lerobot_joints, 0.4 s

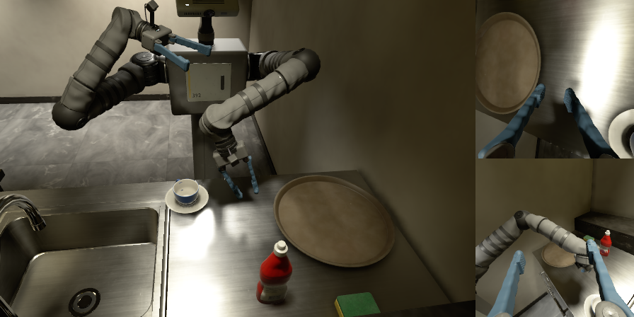R joints 78 38 -15 143 -124 100 13, 350 -58 458, 52 82 -25, 84 -54 -1, 124. L joints 114 9 -117 92 -120 103 39, 571 72 105, 28 37 -89, -6 -91 -40, 39. Camera 1244 -113 772, -77 17 -61, 18 98 5
{"right_j1.pos": 78.4, "right_j2.pos": 38.1, "right_j3.pos": -15.1, "right_j4.pos": 143.4, "right_j5.pos": -124.0, "right_j6.pos": 99.6, "right_j7.pos": 12.9, "right_grip.pos": 100, "left_j1.pos": 113.6, "left_j2.pos": 8.9, "left_j3.pos": -117.1, "left_j4.pos": 92.0, "left_j5.pos": -119.8, "left_j6.pos": 102.9, "left_j7.pos": 38.8, "left_grip.pos": 32}

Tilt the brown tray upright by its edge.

{"right_j1.pos": 78.4, "right_j2.pos": 38.1, "right_j3.pos": -15.0, "right_j4.pos": 143.3, "right_j5.pos": -124.0, "right_j6.pos": 99.5, "right_j7.pos": 12.8, "right_grip.pos": 100, "left_j1.pos": 107.8, "left_j2.pos": -1.3, "left_j3.pos": -130.4, "left_j4.pos": 67.0, "left_j5.pos": -115.1, "left_j6.pos": 112.0, "left_j7.pos": 18.5, "left_grip.pos": 18}
